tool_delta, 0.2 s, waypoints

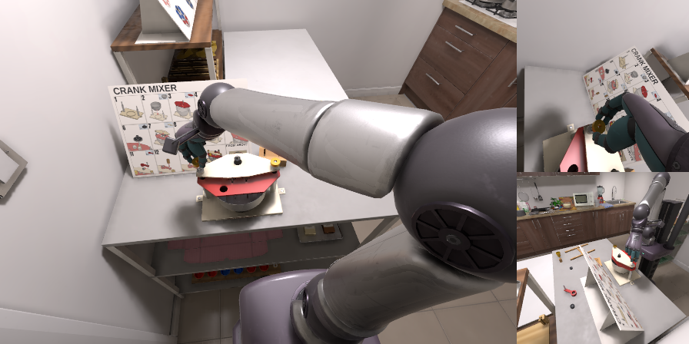R -161 442 391, 0 100 -1, -78 0 63, 20, tips 16 27 125, 25 62 126, 6 62 125, -10 43 56, -22 42 51. Base. Camera 634, 0 78 62, 100 0 0

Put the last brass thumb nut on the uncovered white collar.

R500501507500500500485t501511497i498492497m501497499r500500500l500500500 B500500500
